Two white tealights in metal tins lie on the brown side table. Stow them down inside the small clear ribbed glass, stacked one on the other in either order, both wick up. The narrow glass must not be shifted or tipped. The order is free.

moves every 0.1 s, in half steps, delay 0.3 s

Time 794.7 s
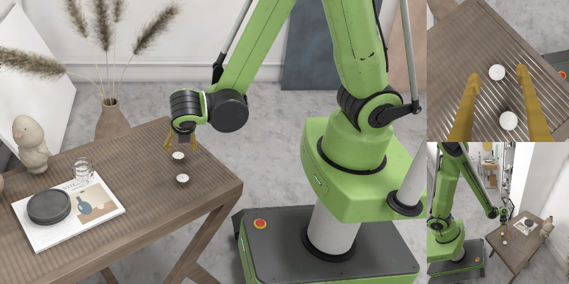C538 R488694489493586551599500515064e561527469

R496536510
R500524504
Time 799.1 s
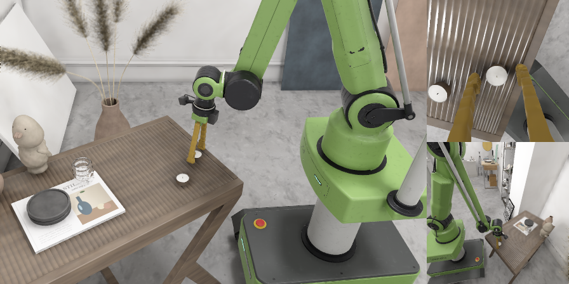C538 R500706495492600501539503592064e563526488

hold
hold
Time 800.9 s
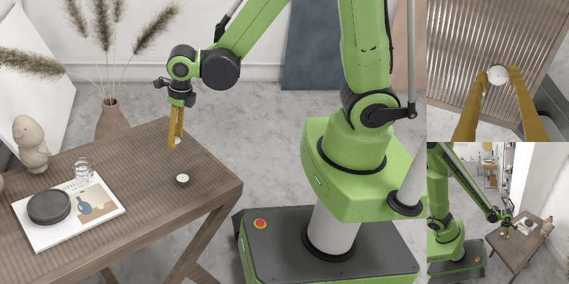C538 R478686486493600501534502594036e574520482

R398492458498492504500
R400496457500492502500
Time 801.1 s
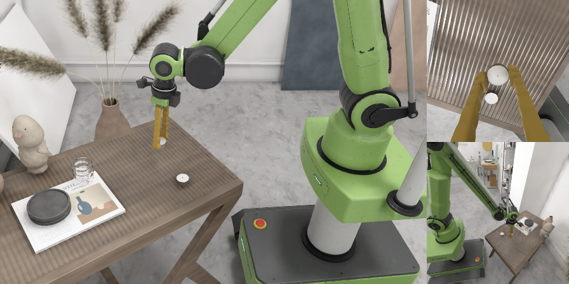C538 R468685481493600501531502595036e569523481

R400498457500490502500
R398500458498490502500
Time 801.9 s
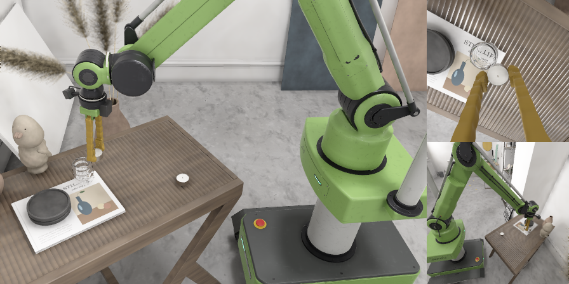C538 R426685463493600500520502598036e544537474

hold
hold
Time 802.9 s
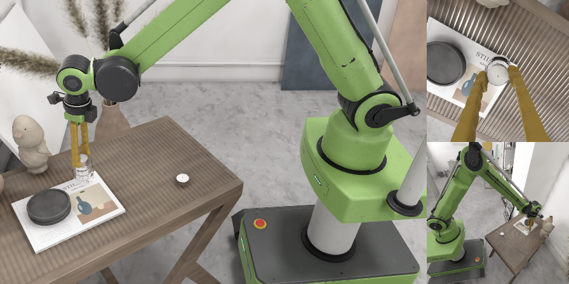C538 R421688460491600499519502598036e540540473

hold
R500498500500500500528
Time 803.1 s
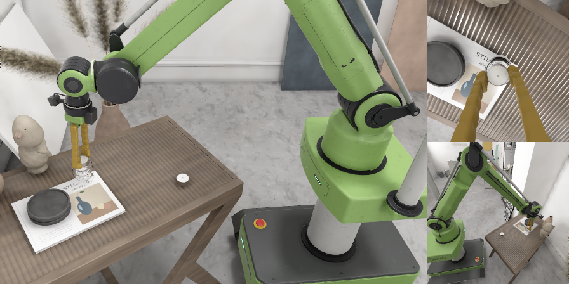C538 R421688460491600499519502598036e540541473

hold
hold
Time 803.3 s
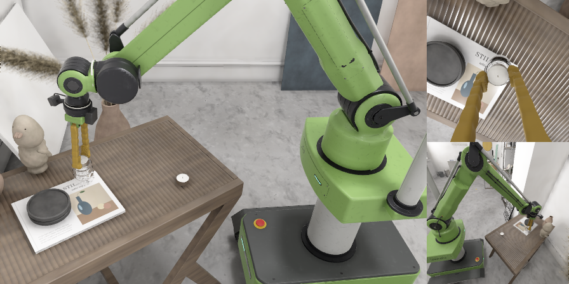C538 R421688460491600499519502598036e540541473

hold
hold
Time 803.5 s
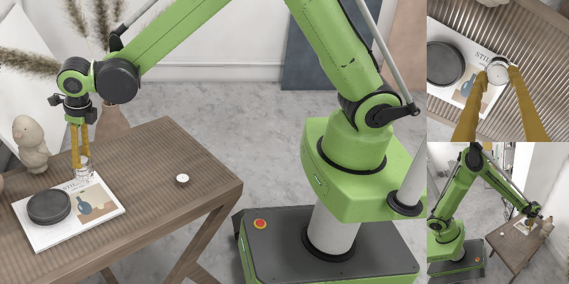C538 R421688460491600500519502598036e540541473

hold
hold
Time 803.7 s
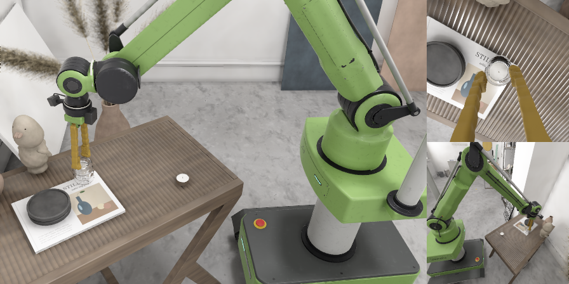C538 R421688460491600500519502598049e540541473

hold
hold
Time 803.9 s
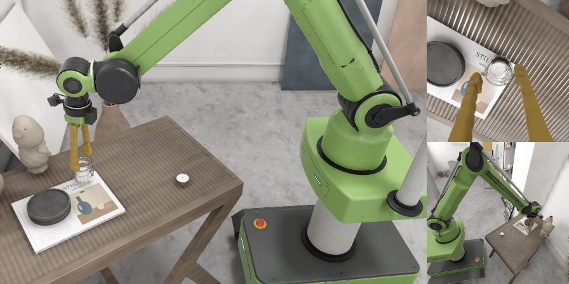C538 R421688460491600499519502598064e540541473

hold
R506480502
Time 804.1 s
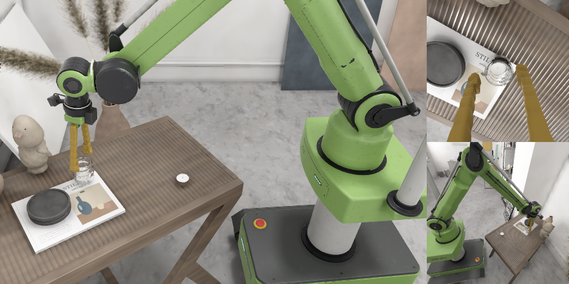C538 R421688460491600499519502598064e540541473

R514464502500502500500
R536454503502508502500
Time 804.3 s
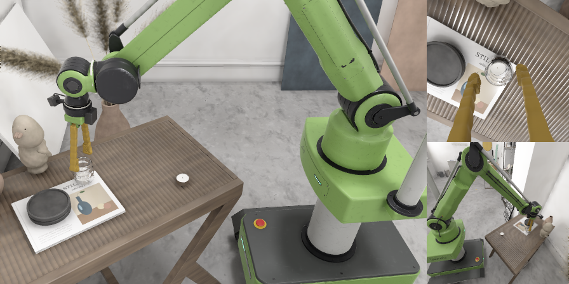C538 R421688460491600499519502598064e540541473

R558458502504518504500
R576470503506526506500
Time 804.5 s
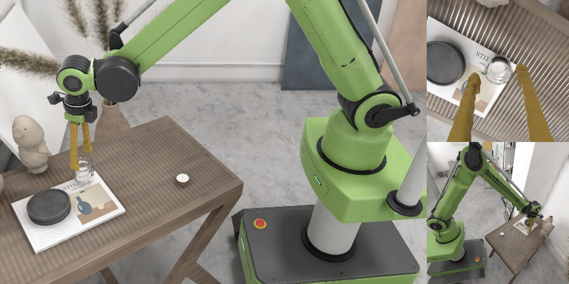C538 R421686461492600499520502598064e541540473

R580488505506530506500
R578498505508532508500
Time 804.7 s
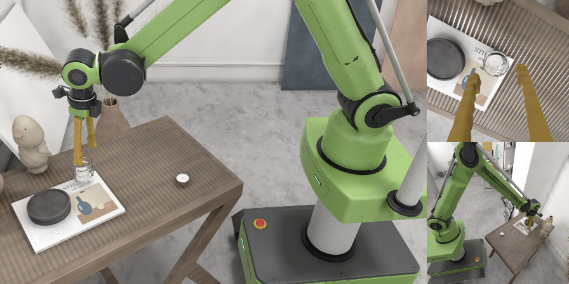C538 R428680461490600501526501597064e549534473

R574502505508534508500
R570504504508534506500
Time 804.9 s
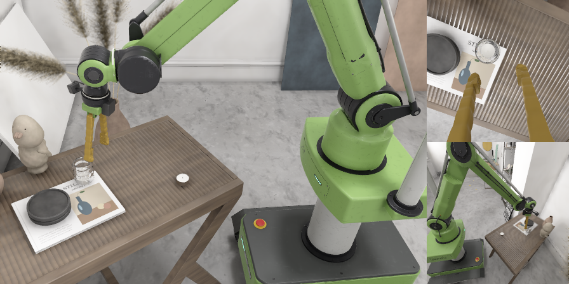C538 R436679462488599505537500593064e556530473

R568502506508534506500
R566504504508534506500
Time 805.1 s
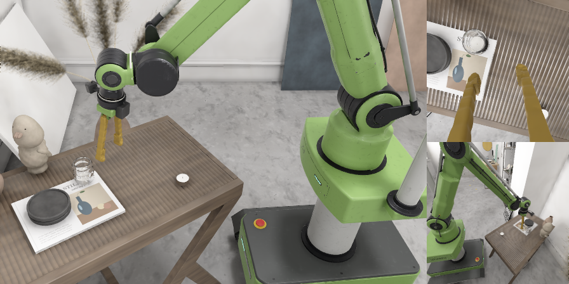C538 R444679462485598510548499588064e561527472

R566506506508534506500
R566508506508534506500
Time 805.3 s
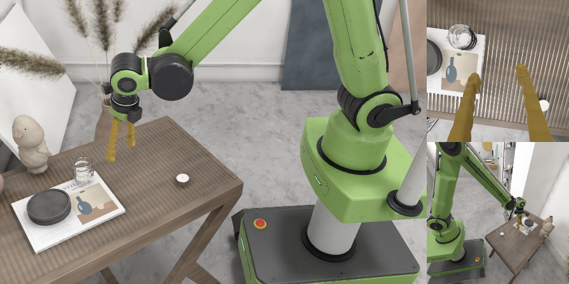C538 R452680463484598514559498581064e565525471

R568508504508534506500
R568512504508534506500
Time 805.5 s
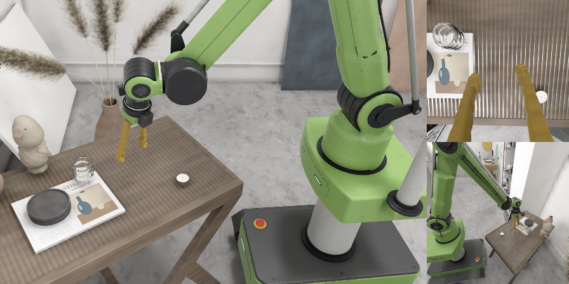C538 R459681463484597519569497572064e569523470

R570514504508532506500
R572520505508532506500
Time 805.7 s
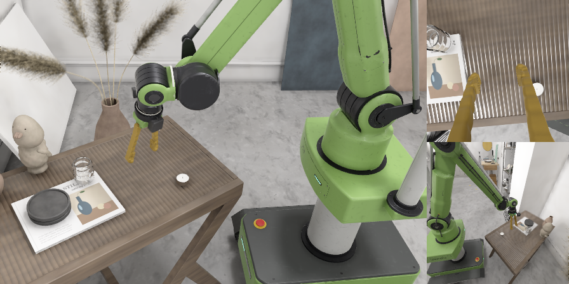C538 R466682464484596524578498563064e571522470

R576526505508534506500
R572534505506530504500
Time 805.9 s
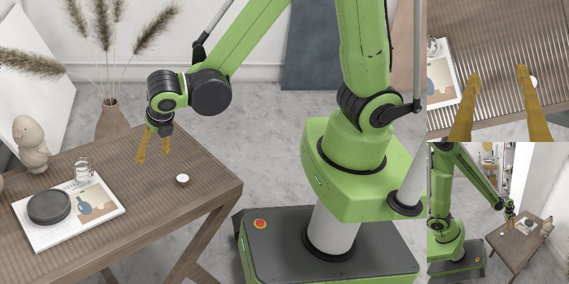C538 R473684465484594529585498553064e573522469

R566536504504522502500
R548532502504514500500
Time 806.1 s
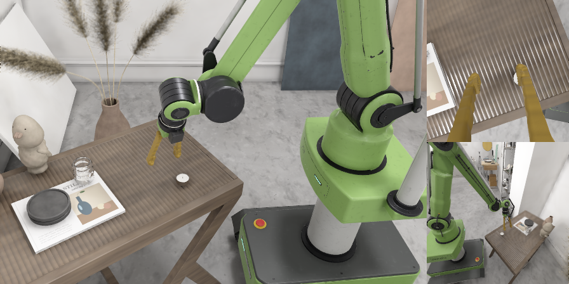C538 R482687465485593533591500542064e573522467

R530522501
R512512500
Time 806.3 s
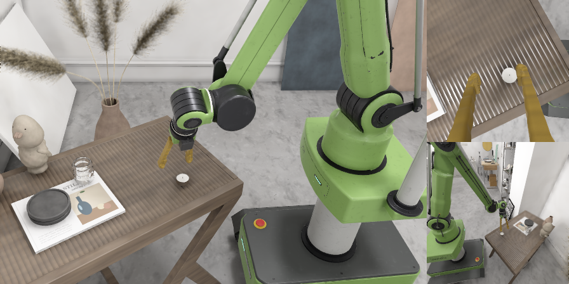C538 R489691466486592536594501534064e572523465

hold
hold
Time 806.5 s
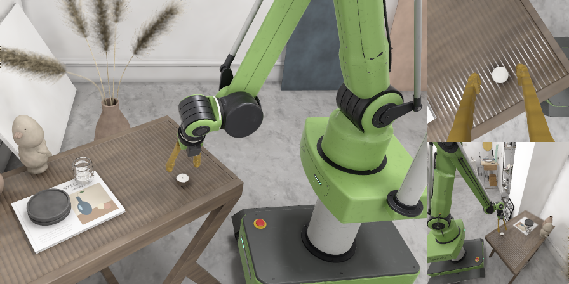C538 R492693466487592538595500532064e570523464

hold
R498516502
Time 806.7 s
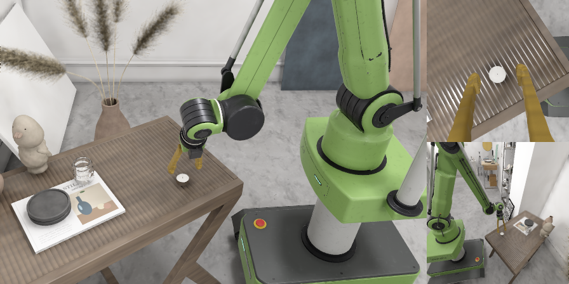C538 R493694466488592538595500531064e569524464

R496534504
R494542502
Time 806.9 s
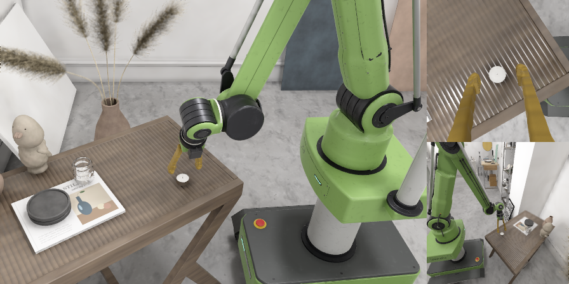C538 R493694466488592538595500531064e569524464

R498536500
R500528500
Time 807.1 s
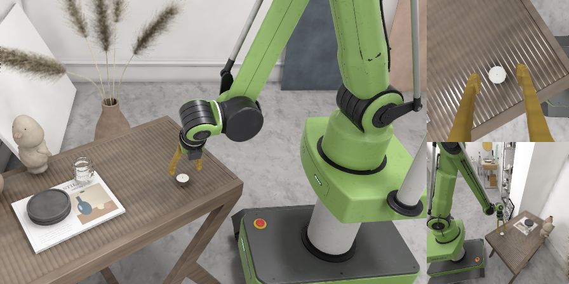C538 R492698466488592538595500531064e564526462

R502518500
R502508500
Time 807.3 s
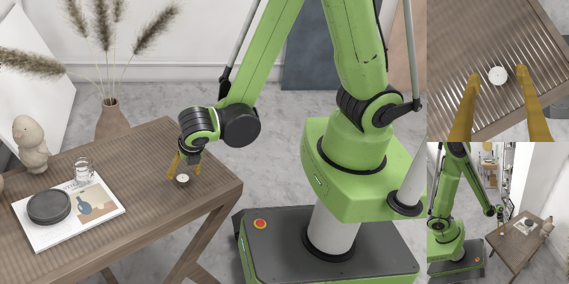C538 R491703467488592538595500531064e560529461

hold
hold
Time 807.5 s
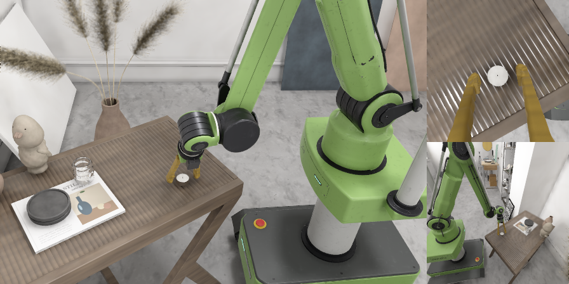C538 R492705467488592538595500531064e557531460

R500498500
R500498500500500500460
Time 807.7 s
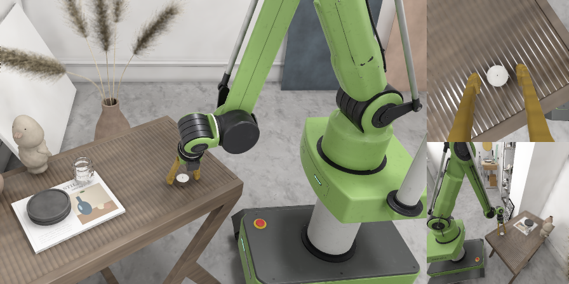C538 R492705467488592538595500531064e557531460

hold
hold
hold
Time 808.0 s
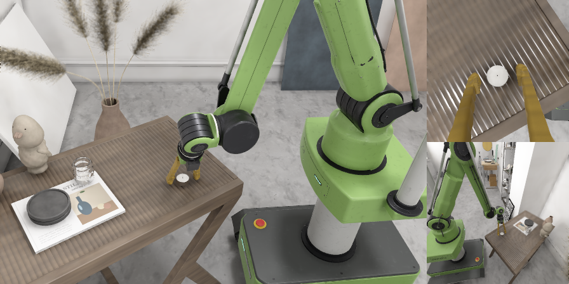C538 R491706467488592538595499531064e557531460

hold
hold
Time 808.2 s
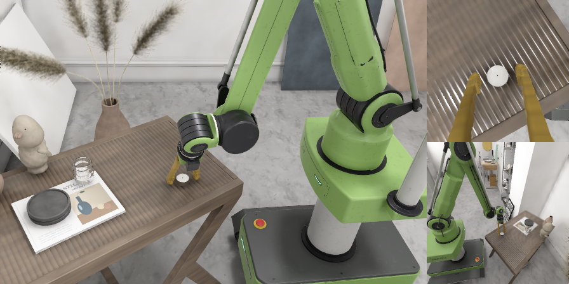C538 R491706467488592538595499531056e557531460

hold
hold
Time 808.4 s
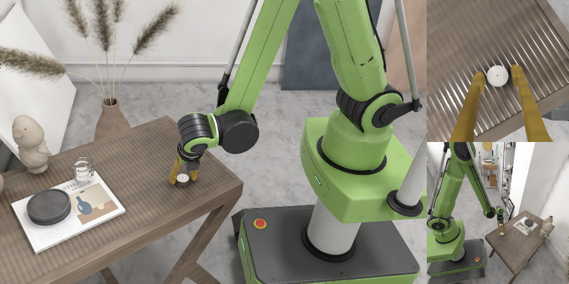C538 R491705467488592538595499531038e557531460

hold
hold
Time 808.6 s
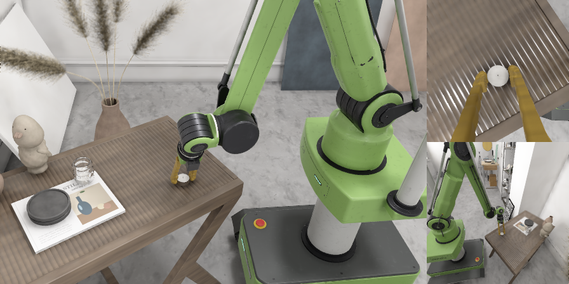C538 R491705467488592538595499531037e557531460

R502496500
R500486500
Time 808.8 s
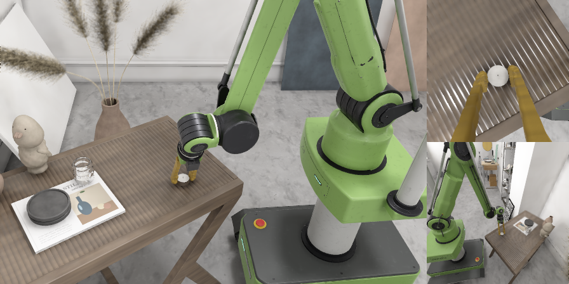C538 R491705467488592538595499531036e557531460

R498472500
R492452500498496502500
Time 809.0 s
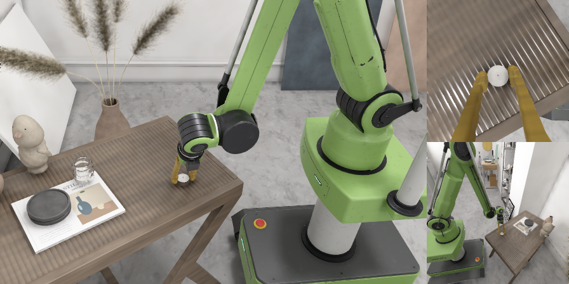C538 R492705467488592538595499531036e557531460

R480436499500490502500
R458428497500480502500
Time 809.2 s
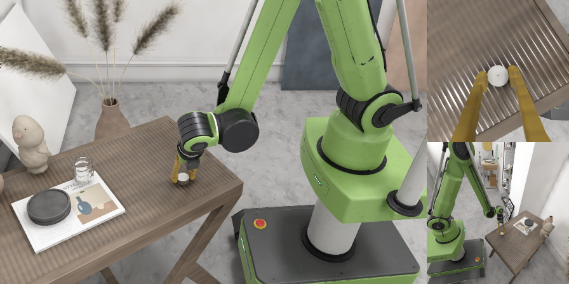C538 R491703467488592537595499531036e559529461

R436430496500470502500
R424444497500466502500
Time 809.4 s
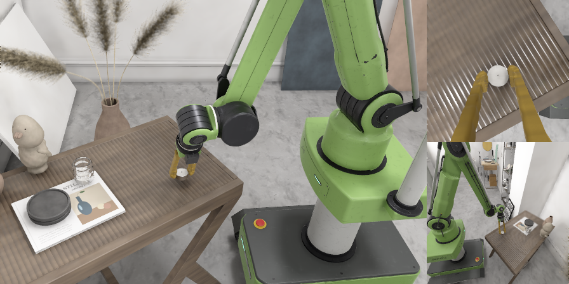C538 R489696466487592537594500534036e566525464

R416460495500464502500
R412474495500464504500
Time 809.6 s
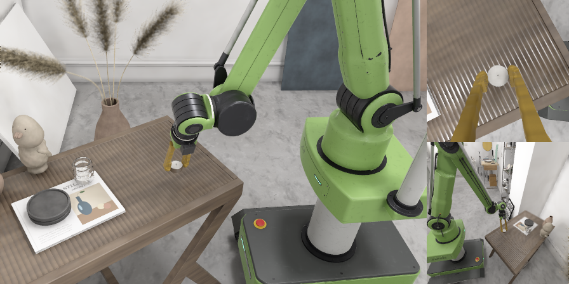C538 R482689466484592535590499544036e572522466

R414482495500464504500
R414488495500464502500
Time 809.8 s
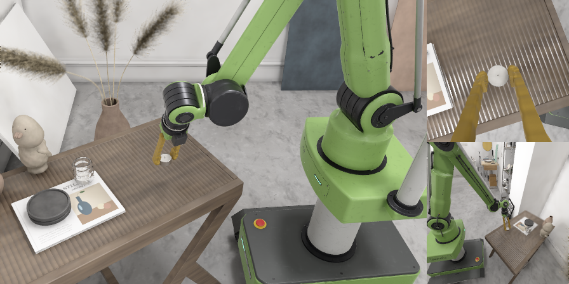C538 R476685465481592533585499553036e573522467

R416490495500462502500
R414494493500462504500
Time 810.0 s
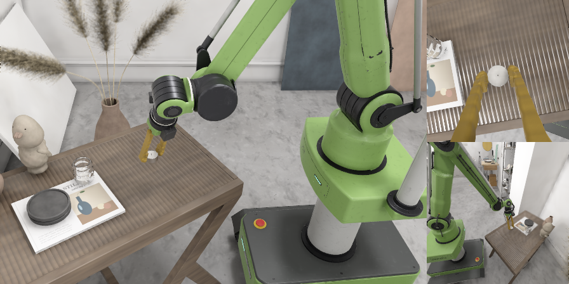C538 R464682464475592529575499566036e571523468

R410496495498464504500
R404498493498464502500
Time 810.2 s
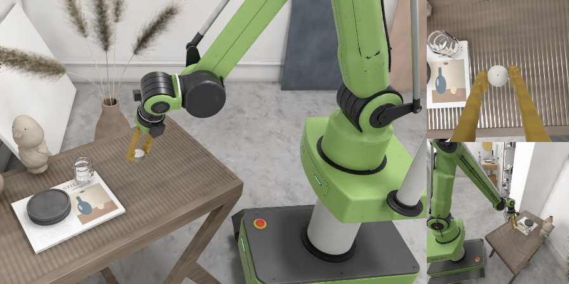C538 R455681464472592526565499576036e568524469

R404500493500466502500
R408504493500472502500
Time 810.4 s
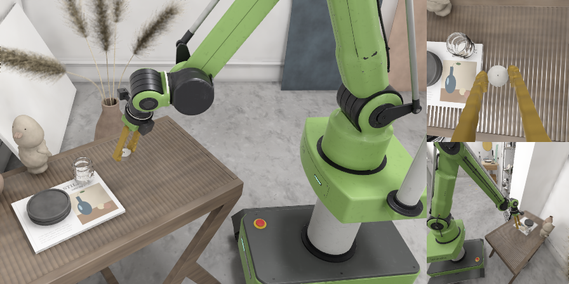C538 R445681463468592521555500584036e564526469

R420506495500480502500
R442504498500488502500
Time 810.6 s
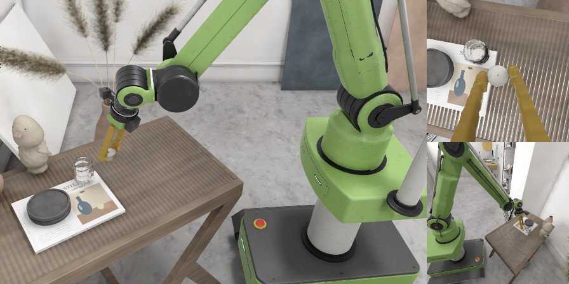C538 R434681462466592517544499590036e559528469

R464502497
R484500499
